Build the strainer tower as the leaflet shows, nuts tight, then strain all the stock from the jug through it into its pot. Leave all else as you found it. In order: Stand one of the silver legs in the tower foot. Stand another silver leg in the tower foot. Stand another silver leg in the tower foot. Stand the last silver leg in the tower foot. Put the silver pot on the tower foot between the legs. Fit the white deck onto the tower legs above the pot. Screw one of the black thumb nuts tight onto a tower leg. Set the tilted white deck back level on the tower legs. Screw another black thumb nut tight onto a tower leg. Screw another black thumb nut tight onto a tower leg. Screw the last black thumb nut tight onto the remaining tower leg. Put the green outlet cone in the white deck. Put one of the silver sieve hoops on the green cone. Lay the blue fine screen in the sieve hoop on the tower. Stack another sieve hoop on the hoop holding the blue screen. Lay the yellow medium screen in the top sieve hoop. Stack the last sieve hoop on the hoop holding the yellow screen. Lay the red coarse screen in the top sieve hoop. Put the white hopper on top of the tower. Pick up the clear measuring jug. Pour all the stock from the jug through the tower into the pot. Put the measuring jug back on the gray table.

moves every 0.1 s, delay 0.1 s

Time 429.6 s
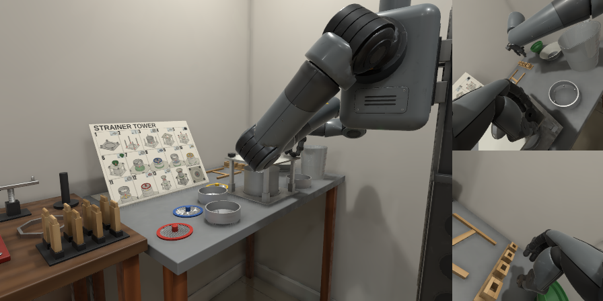C509 R526551590482597517431475568038t516520623i526574625m506574625r487540566e631516522 L562536491500600500549500413029t517476624i526431625m506431625r487460566e519523405

L500501500500510500500t500496499m500502499
L500501500500524499500t501489497i500505499m500504498r500500497
L500500499499537498500t501488497m500504498
L499500499499545498500t501489497i500506498m500504498r500500497
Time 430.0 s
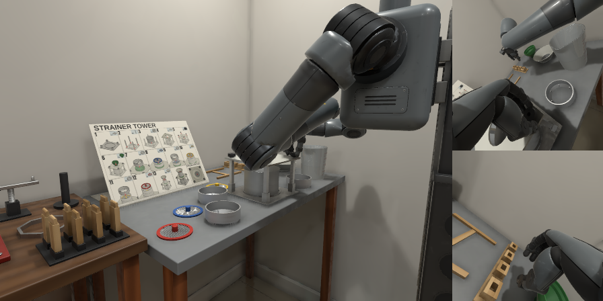C509 R526551590482597517431475568038t516520623i526574625m506574625r487540566e631516522 L562537491499600500532500405024t517474623i525432625m506434624r487460566e515521402

L499500500499549498500t501488498i499507498m500505499r500500497
L500500500500550498500t501487497i499509497m500505498r500500497
L500500499500549498500m500506498r500500497
L499500499499550498500t501484496i499511498m500508498r500500497
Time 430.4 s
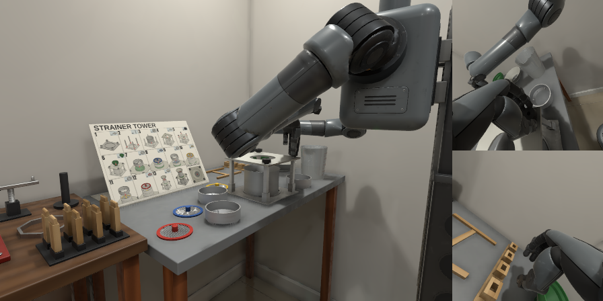C509 R526551590482597517431475568038t516520623i526574625m506574625r487540566e631516522 L562537491499600500463499407022t517472623i525432624m506435624r487460562e504512397

L499499499499550498500t501485496
L499499499499549498500i499512497r500499497
L499499499499550498500
L499498499499550498500
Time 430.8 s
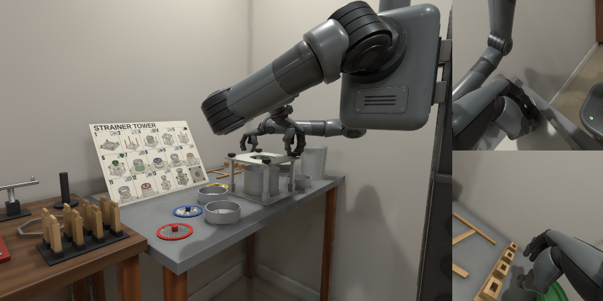C509 R526551590482597517431475568038t516520623i526574625m506574625r487540566e631516522 L562537491499600501410499456022t517471623i525432625m506434624r487459558e499501404

L499498499499550499500t501486496r500499499
L499498499499550499500
L499498500499547499500
L499497500499542499500
